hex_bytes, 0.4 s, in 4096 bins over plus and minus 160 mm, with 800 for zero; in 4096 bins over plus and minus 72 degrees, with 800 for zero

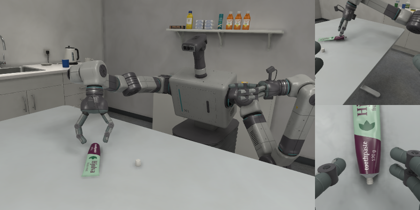R -203 340 713, 7 92 -38, -99 0 -16, 55, tips 0 -36 145, 12 36 146, -12 36 146. L 309 178 839, -99 11 6, 6 -3 100, 116, tips 0 67 146, 12 -65 147, -12 -65 147. Camera 395, 1 28 96, 100 -4 0

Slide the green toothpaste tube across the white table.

78880794D7F97EB7FBC9180088C80A800766801800766801788619B4383A7076444C18007A38048008A68038008A6803
